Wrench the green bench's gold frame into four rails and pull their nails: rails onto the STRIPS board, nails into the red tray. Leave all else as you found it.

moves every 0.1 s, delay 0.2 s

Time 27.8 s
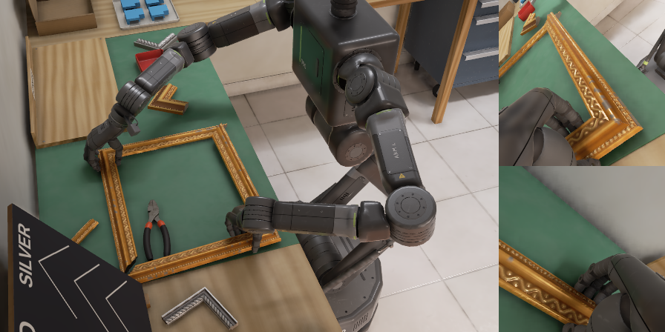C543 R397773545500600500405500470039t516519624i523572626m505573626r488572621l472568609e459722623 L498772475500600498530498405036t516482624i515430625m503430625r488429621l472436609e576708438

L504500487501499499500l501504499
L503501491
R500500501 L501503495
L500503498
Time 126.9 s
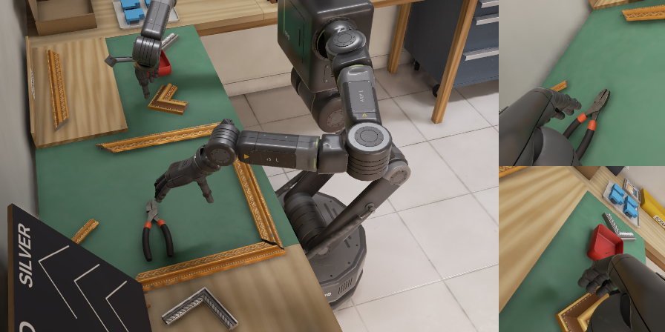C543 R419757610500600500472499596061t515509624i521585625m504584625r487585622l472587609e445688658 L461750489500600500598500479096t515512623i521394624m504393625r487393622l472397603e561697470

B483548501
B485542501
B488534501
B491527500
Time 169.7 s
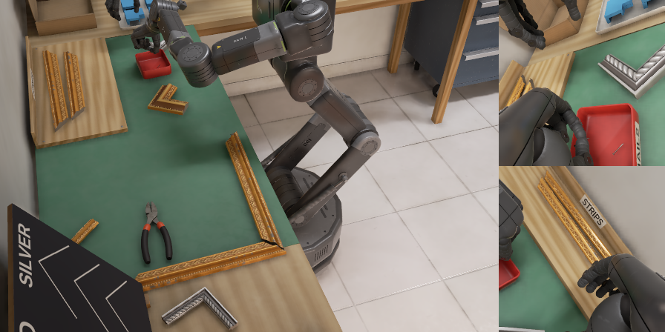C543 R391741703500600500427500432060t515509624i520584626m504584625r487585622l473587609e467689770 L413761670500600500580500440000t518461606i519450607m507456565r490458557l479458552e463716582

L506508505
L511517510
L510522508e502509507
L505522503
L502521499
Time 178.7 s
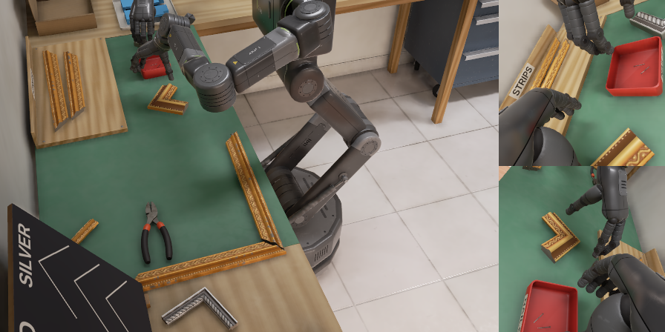C543 R417746669500600500505500400060t515509624i520584626m504584625r487585622l473587609e451687759 L424753626499600500587501451096t515512623i521394624m504394625r487393621l472396602e478707541

R538507451500464500500 L513498432499494500500e550492464
R538506451499464500500 L514498432500494500500e553491468
R539506451499464500500 L514497432500494500500e553490473
R539507451500464500500 L514498433500494500500e551490479
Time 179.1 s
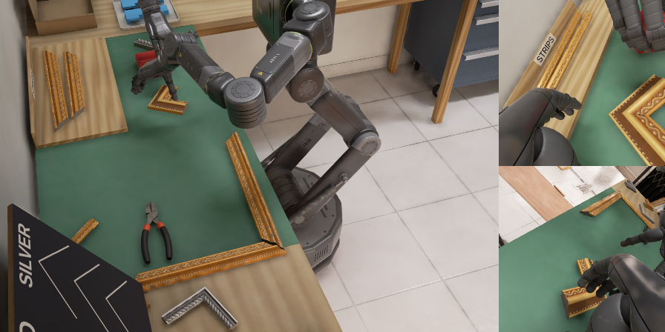C543 R433750648500600501555500416060t515509624i520584626m504584625r487585622l473587609e435688740 L429752597500600500591500459096t515512623i521394624m504394625r487393621l472396602e498705523

R539506451500464500500 L513497433500494500500e550488483
R539506451500464500500 L513498433500494499500
R539506451500463500500 L513497433500494499500
R539506452500463500500e509510416 L513497433499494500500
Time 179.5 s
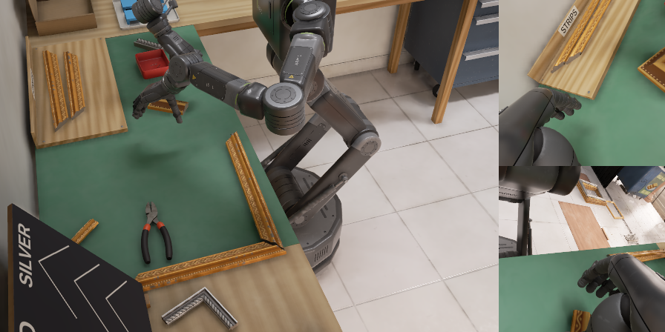C543 R448753627500600500590500456060t515509624i520584626m504584625r487585622l473587609e425692710 L434751569499600500594501467096t515512623i521394624m504394625r487393621l472396602e520700513

R539506452499464500500e519508416 L513497433499494500500
R536506456499467500500e527516424 L513497439500494500500
R524503473499479500500e521516452 L508497462
R510501491500492500500 L503499488499499500500
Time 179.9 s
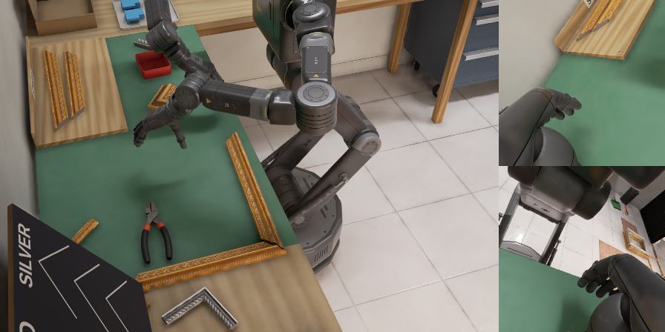C543 R464756606500600501600500508060t515509624i520584626m504584625r487585622l473587609e428696674 L439751539500600500597500476096t515512623i521394624m504394625r487393621l472396602e537697510

hold
hold
hold
hold
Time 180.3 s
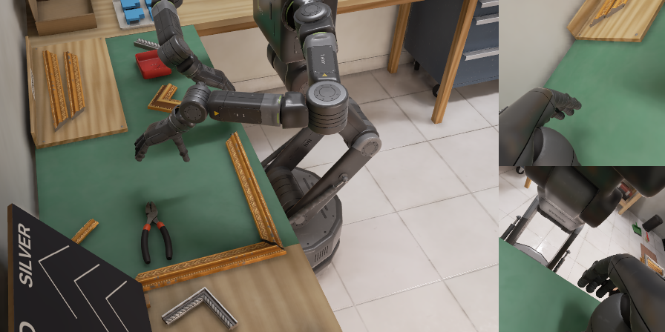C543 R470757598501600501596499527060t515509624i520584626m504584625r487585622l473587609e433700662 L441750529500600500598500479096t515512623i521394624m504394625r487393621l472396602e541696510

R501500500
R500500500 L501499502
hold
hold
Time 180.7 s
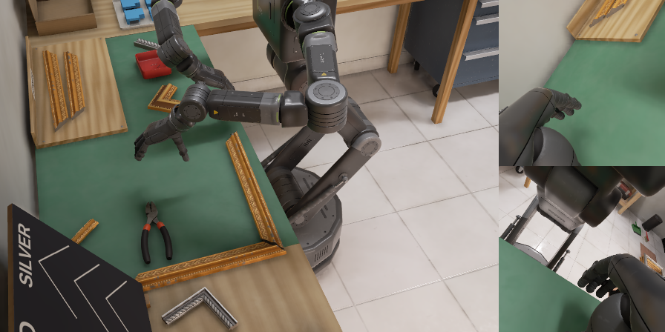C543 R470757598500600501596499527060t515509624i520584626m504584625r487585622l473587609e433700662 L441750529500600500598500479096t515512623i521394624m504394625r487393621l472396602e541696510

R500499502
hold
hold
hold
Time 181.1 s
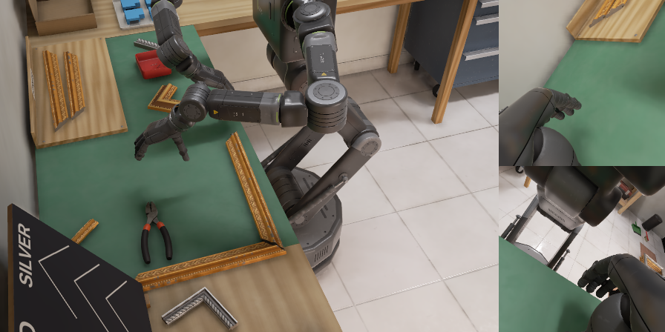C543 R470757598500600501596499527060t515509624i520584626m504584625r487585622l473587609e433700662 L441750530500600500598500479096t515512623i521394624m504394625r487393621l472396602e541696510

hold
B500503500
B500509500
B499517500
B498525500
B498532500
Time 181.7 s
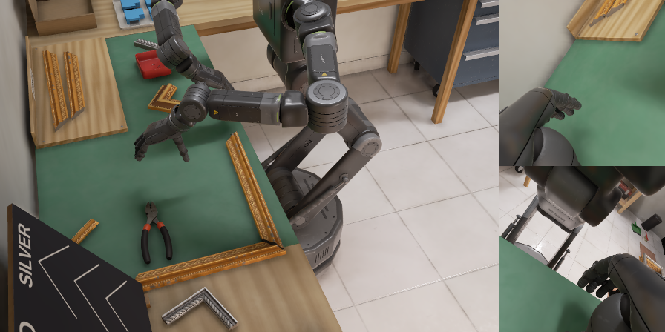C543 R470757596501600500596499527060t515509624i520584626m504584625r487585622l473587609e434700661 L442750528500600500598500478096t515512623i521394624m504394625r487393621l472396602e541696509

B498538500
B498544500
B498549500
B498553500
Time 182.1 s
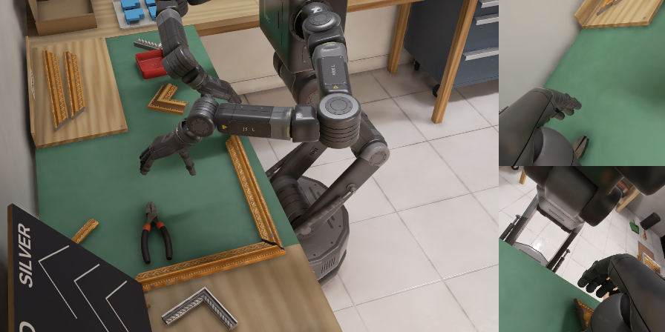C543 R476757582500600501596499527060t515509624i520584626m504584625r487585622l473587609e438700648 L447750514500600500598500479096t515512623i521394624m504394625r487393621l472396602e546696497

B498554499
B497556499
B497556500
B497555500
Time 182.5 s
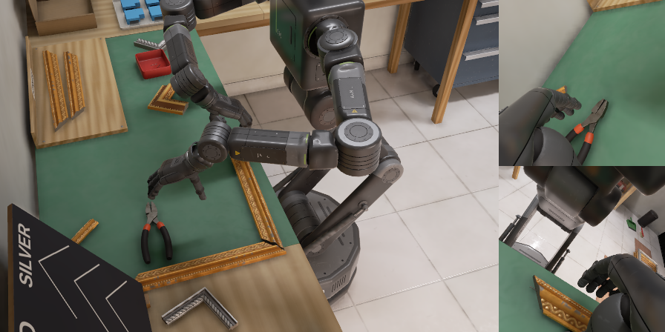C543 R484757560500600501596499527060t515509624i520584626m504584625r487585622l473587609e446700627 L455751492500600500598500479096t515512623i521394624m504394625r487393621l472396602e554696475

B498552500
R500499502 B498550500
B498545500
B498539500
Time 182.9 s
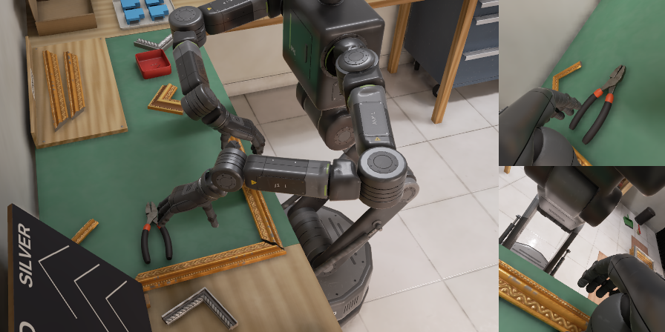C543 R492757538500600501596499527060t515509624i520584626m504584625r487585622l473587609e454700605 L463750470500600500598500478096t515512623i521394624m504394625r487393621l472396602e562696453

B499533500
B499526500
B499519500
B499511500
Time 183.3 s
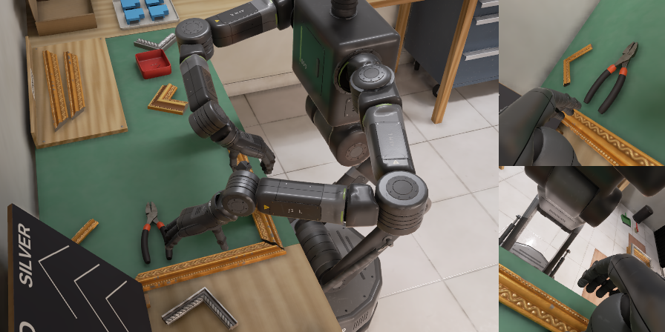C543 R498757523500600501596499527060t515509624i520584626m504584625r487585622l473587609e460700589 L469750455500600500598500478096t515512623i521394624m504394625r487393621l472396602e568696437

hold
hold
hold
hold
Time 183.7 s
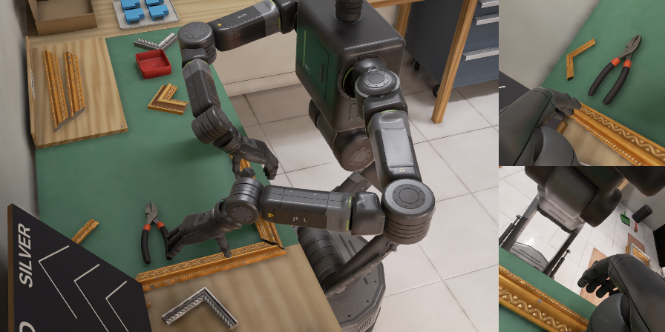C543 R499757519500600501596499527060t515509624i520584626m504584625r487585622l473587609e462700584 L471750451500600500598500478096t515512623i521394624m504394625r487393621l472396602e570696431

hold
hold
hold
hold
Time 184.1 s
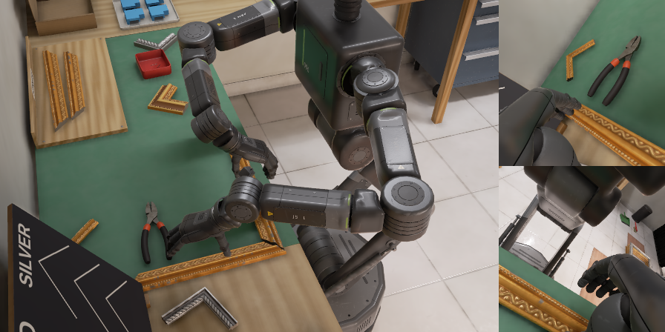C543 R499757519500600501596499527060t515509624i520584626m504584625r487585622l473587609e463700584 L470750451500600500598500478096t515512623i521394624m504394625r487393621l472396602e570696432

hold
hold
hold
hold
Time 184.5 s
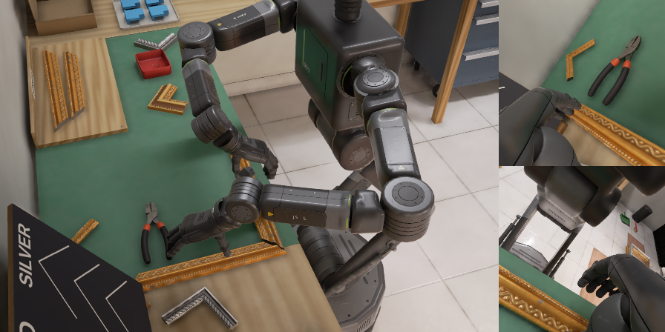C543 R499757520501600501596499527060t515509624i520584626m504584625r487585622l473587609e462700584 L470750451500600500598500478096t515512623i521394624m504394625r487393621l472396602e570696432

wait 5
R500510500e503512498
R500522499e506524497
R500527499e508531498
R500525499499500501500e508528498
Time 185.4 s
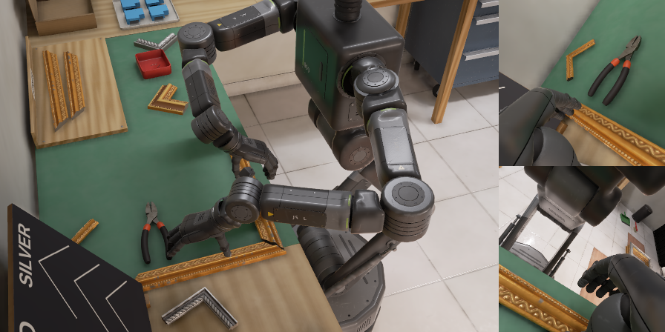C543 R499758519500600501596500527060t515509624i520584626m504584625r487585622l473587609e463702584 L470750451500600500598500478096t515512623i521394624m504394625r487393621l472396602e570696432

R500525500
R500522501
R501513501
hold
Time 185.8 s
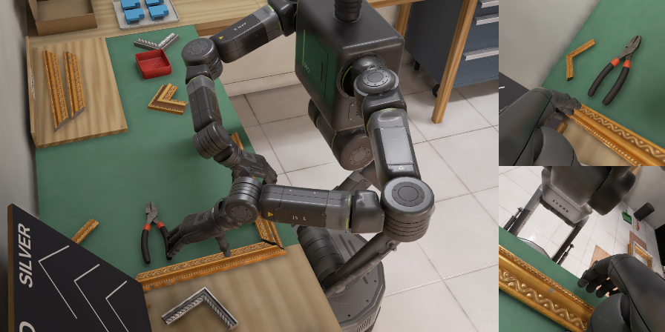C543 R499770518500600500596500526060t515509624i520584626m504584625r487585622l473587609e466713583 L470751451500600500598500478096t515512623i521394624m504394625r487393621l472396602e570696432

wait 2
Ri501501500m499500500
Ri501501499
Rt500501500i500500499m500499500r500499500l500499500
R500500502t500505500i500495500m500495500r500495500l500495500
Ri500494500l500495500
R500501501t500505500i500494500m500495500r500495500l500495500
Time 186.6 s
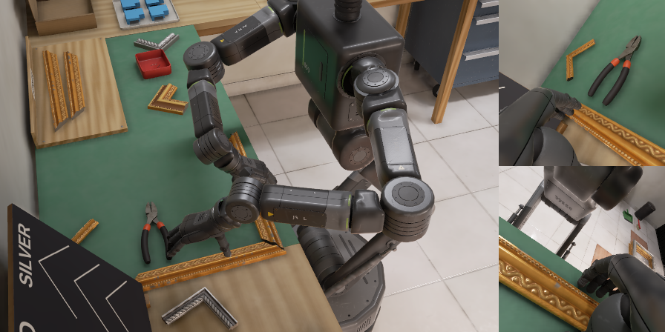C543 R499773518500600500596500527060t515509624i521584625m504584625r487585622l473587609e466715583 L470750451500600500598500478096t515512623i521394624m504394625r487393621l472396602e570696432

Rt500504500i500495500m500495500r500495500l500495500
Rt500504500i500495500m500495500r500495500l500495500
Rt500504500m500495500r500495500l500495500
Rt500505500i500495500m500495500r500495500l500495500
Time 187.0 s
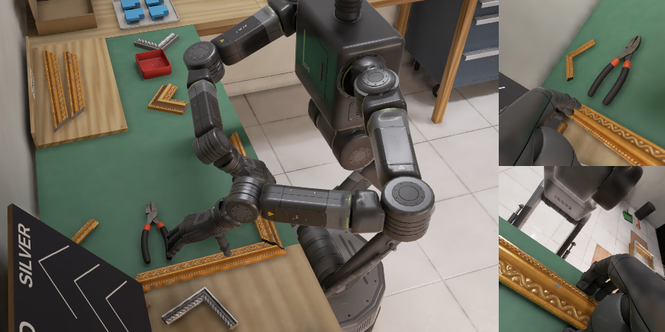C543 R499773518500600500596500527050t515513625i521577625m504579625r487578622l473579609e466715583 L470750451500600500598500478096t515512623i521394624m504394625r487393621l472396602e570696432

Rt500505500m500495500r500495500l500495500
Rt500501500i500496500m500495500r500498500l500495500
Ri500495500m500501500r500501500l500495500
Rt500504500i500499500m500499500r500499500l500498500
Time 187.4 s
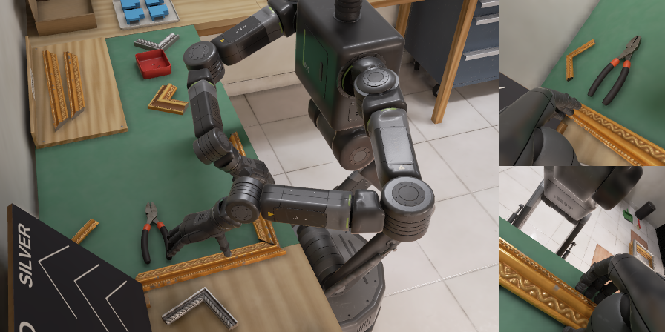C543 R499773518500600500596500527044t515515625i521574625m504573625r487572622l473573609e466715583 L470750451500600500598500478096t515512623i521394624m504394625r487393621l472396602e570696432

Rt501520497i499492499m500496499r500497499
Rt502535491i499485496m500491497r500495499
Rt504541486i499479494m501488496r501494498
Rt503539487
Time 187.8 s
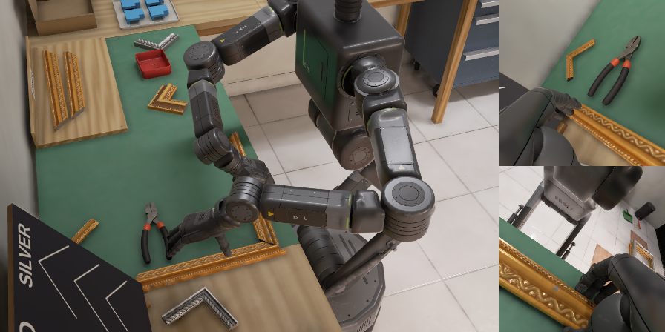C543 R499773518500600500596500527042t515516625i521573626m504573625r487572622l472569609e466715583 L470750451500600500598500478096t515512623i521394624m504394625r487393621l472396602e570696432

Rt503540486i500477493m501486496l500499500
hold
R500500501 L499499501
R500495502 L484503507500495502500
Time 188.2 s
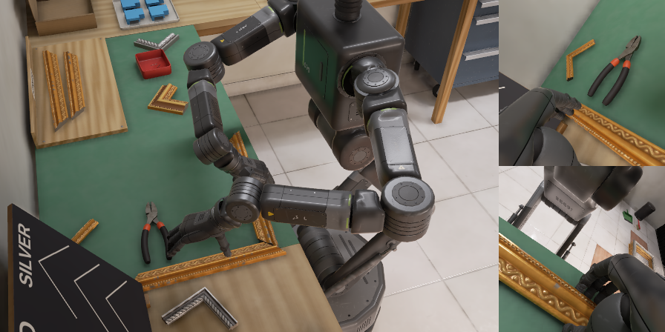C543 R499773518500600500596500527040t516518625i521573625m504573625r488572621l472569609e466715583 L470750451500600500598500478096t515512623i521394624m504394625r487393621l472396602e570696432

R500488502 L464508514500489505500
R499476501 L453512519500485506500
R498466502500501500500 L450513520499484507500
R490465508500507500500e489481512 L450512520499484507500
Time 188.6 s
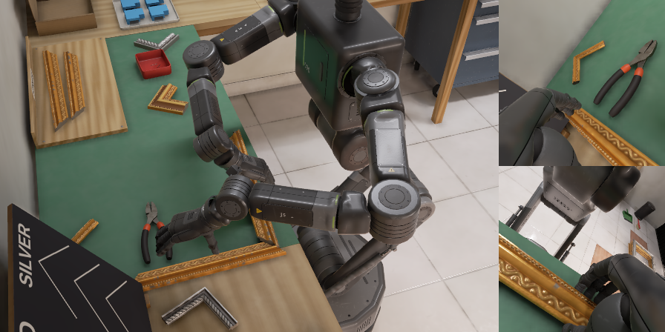C543 R499770518500600500596500526040t517518625i522573625m504572625r488572621l472568609e466714584 L461753455496600500599504488096t515512623i521394624m504394625r487393621l472396602e564698432

R479472516500514500500e484484527 L451511519500484507500
R464481526500523500500e480490545 L451512519500484507500
R453487533500529500500e481495558 L452512519499485507500
R447490537500533500500e485496564 L467508514499489505500
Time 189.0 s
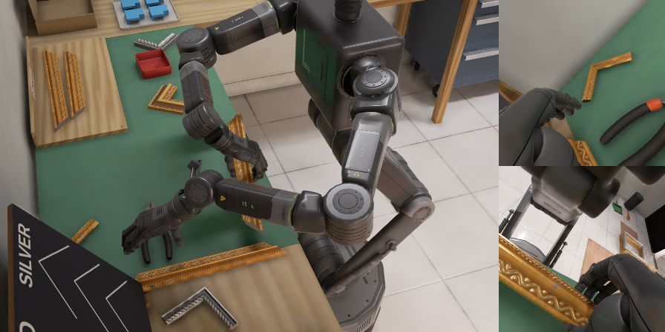C543 R492758523500600500599500513040t516518625i522573625m504572625r488572621l472568609e461708590 L439759462487599498598513512096t515512623i521394624m504394625r487393621l472396602e545705436

R447491537500534500500e490494562 L487502507499495503500
R448491537500534500500e496495561
R450490536500533500500e500493555
R449489536501533500500 L501498500
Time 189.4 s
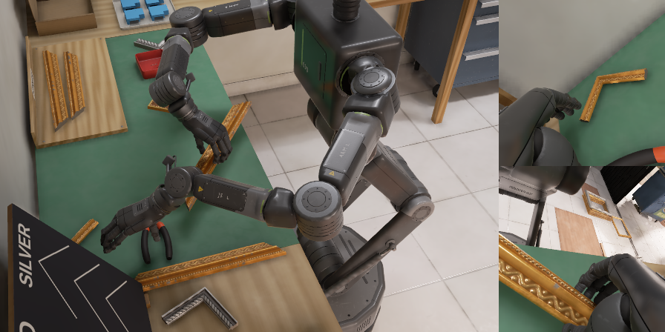C543 R470754538500600500594500465040t517518625i522573625m504572625r488572621l472568609e455706616 L428762467482598495595519523096t515512623i521394624m504394625r487393621l472396602e533710443

R449488536500533500500
R457487531498533502500t501540486r500495499
R470488525496533505500
R481488519494533507500e515490544
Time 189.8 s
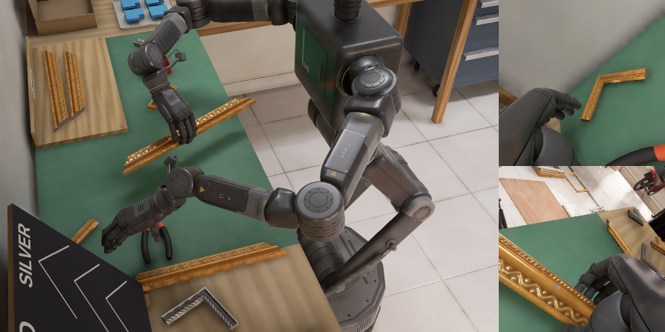C543 R449750553500600500566500425040t517518625i522573625m504572625r488572621l472568609e457703638 L428762467482598495595519523096t515512623i521394624m504394625r487393621l472396602e533711443

R485488516493532508500e516490540
R486488515493533508500e517489537
R487488514493533508500
R487487514493533508500
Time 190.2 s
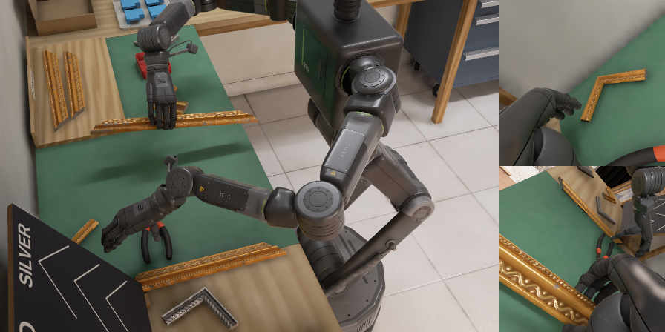C543 R439745560488599494524497403040t516518625i522573625m504572625r488572621l472568609e463699657 L428761467482598495595519523096t515512623i521394624m504394625r487393621l472396602e533710443

R488487513493533508500
R488487512492533508500
R489487510492533508500 L501499500
R489486508493533508500
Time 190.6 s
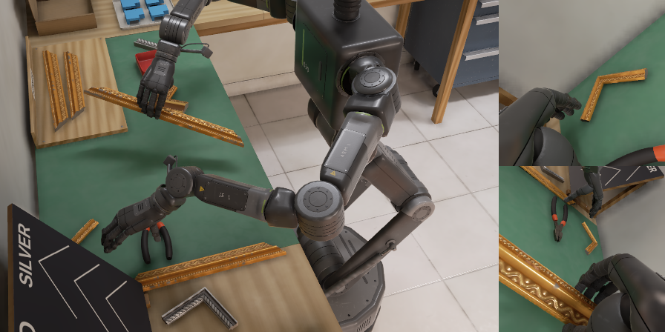C543 R433740566473596493478487403040t516518625i522573625m504572625r488572621l472568609e469696668 L428761467482598495595519523096t515512623i521394624m504394625r487393621l472396602e533711443

R490485506493534508500
R491486503493533508500
R492485501493532509500
R493484500494518516500
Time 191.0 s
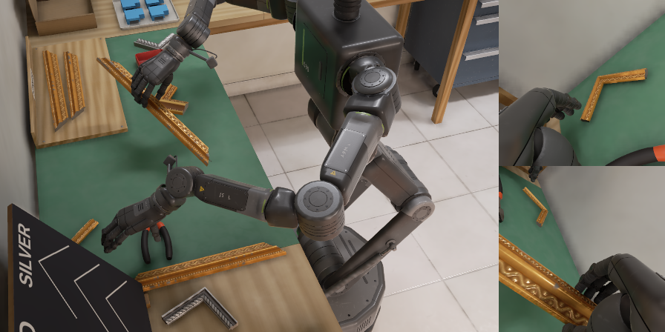C543 R428735570460592499438473426040t516518625i522573625m504572625r488572621l472568609e470699668 L428761467482598495595519523096t515512623i521394624m504394625r487393621l472396602e533711443

R496483498498502525500e499505498
R498483497501492530500e505505505
R499482494501490530500
R500483490501489530500
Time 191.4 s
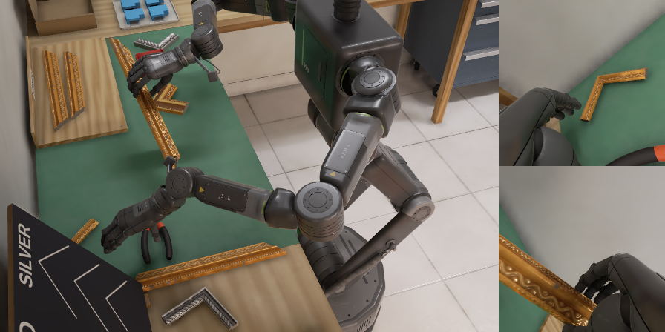C543 R425728569437578502437450440040t516518625i522573625m504572625r488572621l472568609e467703663 L428762467482598495595519523096t515512623i521394624m504394625r487393621l472396602e533711443

R501483487502489530500
R501483485502489531500
R501482484501489531500t500540486m500486495e502509499
R502482484501489531500e501508498
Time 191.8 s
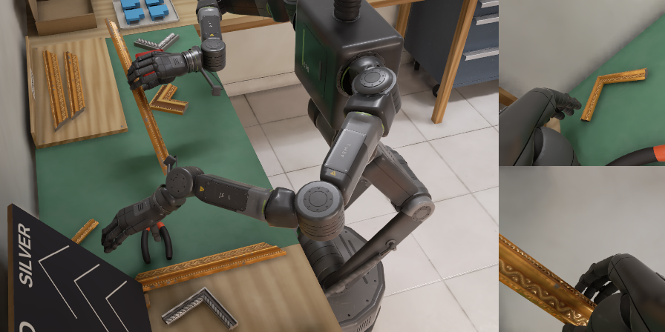C543 R423720564411544491473432432040t516518625i522572625m504572625r488572621l472568609e469708665 L428761467482598495595519523096t515512623i521394624m504394625r487393621l472396602e533711443

R502482485501490530500e500507497
R502489490501493521500e500505497
R501494496
hold
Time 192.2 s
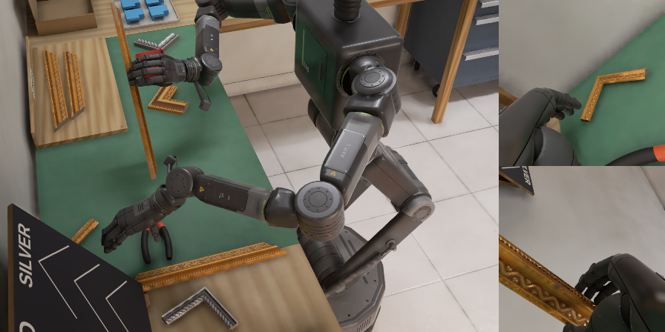C543 R423712557403504478513431429040t515518625i522572625m504572625r488572621l472568609e470711664 L428761467482598495595519523096t515512623i521394624m504394625r487393621l472396602e533711443

hold
R501498501499500500500
hold
hold
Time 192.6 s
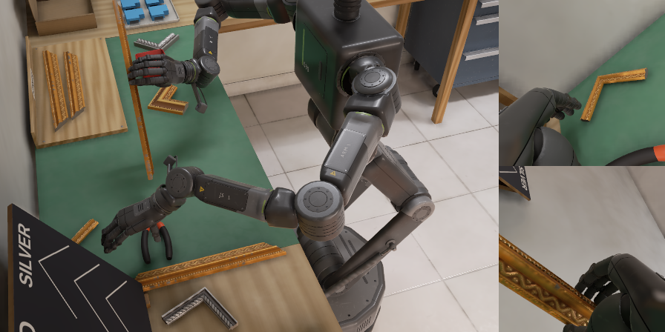C543 R423711557403500476517432429040t515518625i522572625m504572625r488572621l472568609e470712664 L428762467482598495595519523096t515512623i521394624m504394625r487393621l472396602e533711443

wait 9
Rt502540486i498477493m500485495r500496500
hold
hold
Rr501495499
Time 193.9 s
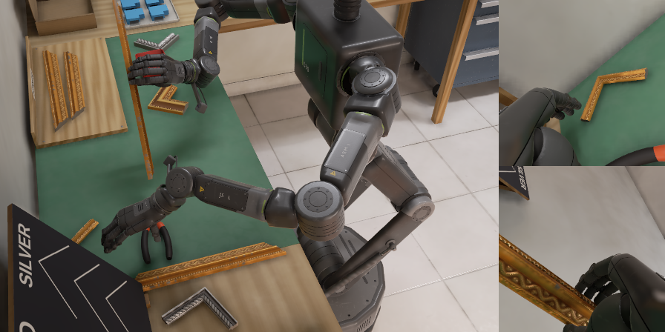C543 R423711557403500476517431429040t515518625i521572625m504572625r488572621l472568609e470712664 L428762467482598495595519523096t515512623i521394624m504394625r487393621l472396602e533711443

hold
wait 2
R501502498500499501500 L497510500
R500505496 L495520501
R499508494500499501500 L498523502
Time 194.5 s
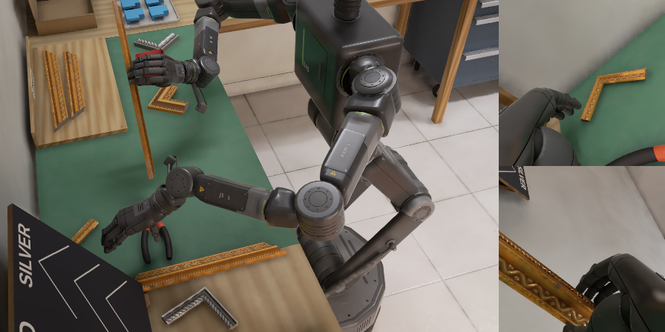C543 R423711557403500476517431429040t515518625i520572625m503572625r488571622l472568609e470712664 L428762467482598495595519523096t515512623i521394624m504394625r487393621l472396602e533711443

R499508495500499501500 L502516501500501501500
R500508495500498501500 L508508502
R501507495 L512501503
R501507495500499501500 L514499504
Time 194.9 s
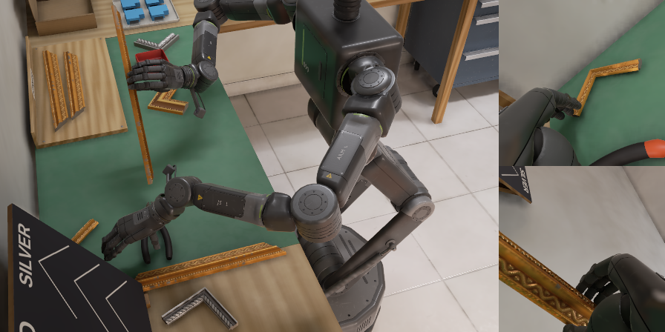C543 R422714554403499475519432430040t515518625i520572625m503572625r488571622l472568609e469714662 L427770467482598496596519523096t515512623i521394624m504394625r487393621l472396602e532715445

R500507495500499501500 L513499503
R499507495500499501500 L511499502t500501500
R499507495500499501500 L507498502
R499507495500499501500 L503491501t500502499e500493497
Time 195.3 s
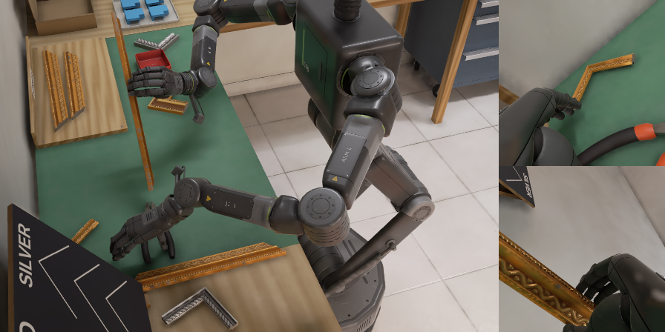C543 R422718552404498473521432430040t515518625i520572625m503572625r488571622l472568609e469716660 L432771468481598495595520523096t515511623i521394624m504394625r487393621l472396602e536715443

R500507496500499501500e497502494 L501484501
R500507496500499501500 L504483505500498499500
R499506495500498501500 L511488510501496497500
R499507495 L518495515501495497500
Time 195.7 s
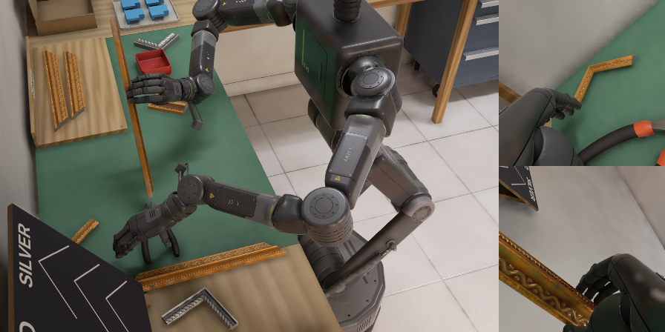C543 R421721550404496472523432430040t515518625i520572625m503572625r488571622l472568609e468718657 L433768468481598495595520523096t515513623i521394624m504394625r487393621l472396602e537713442

R500507496500499501500 L521500517501495497500
R501504498 L515501512501496497500
hold
L501499501t500499501
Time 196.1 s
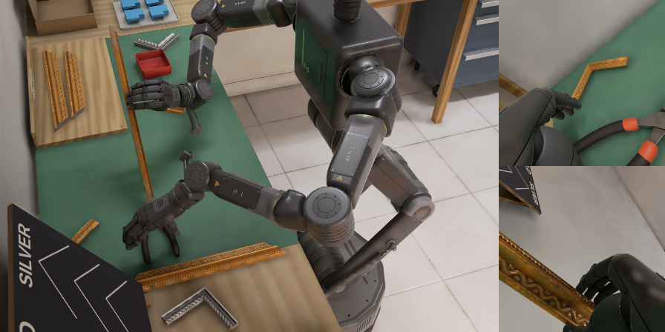C543 R421725547405495470526433430040t515518625i520572625m503572625r488571622l472568609e467719655 L440765474485599496594516529096t515513622i521394624m504394625r487393621l472396602e538713441

hold
hold
R501498500
hold
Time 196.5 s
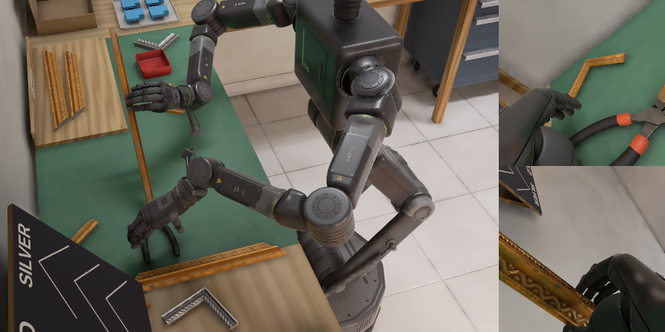C543 R421725547405495469526433430040t515518625i520572625m503572625r488571622l472568609e467720655 L441766475487599496594514531096t515512623i521394624m504394625r487393621l472396602e538713441

R501497501 L500499501
hold
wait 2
R500504502501501500500 L502502495501501497500
R500509503501502500500 L504505490502501493500
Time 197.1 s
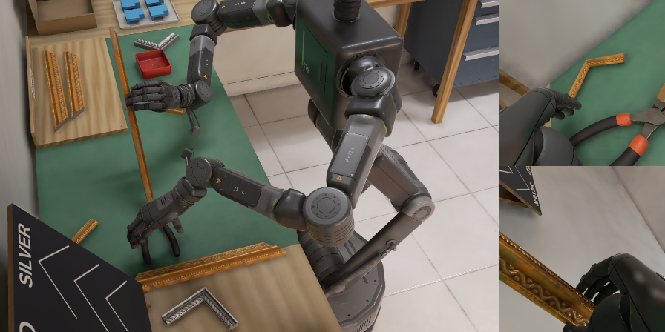C543 R421725547405495469526433430040t515518625i520572625m503572625r488571622l472568609e467719655 L441766475487599496594514531096t515512623i521394624m504394625r487393621l472396602e537713441

R500511502 L504506487502501492500
R501509500 L503507488502501492500
R502506497 L502508491502501495500
R503504495 L502508496501500497500
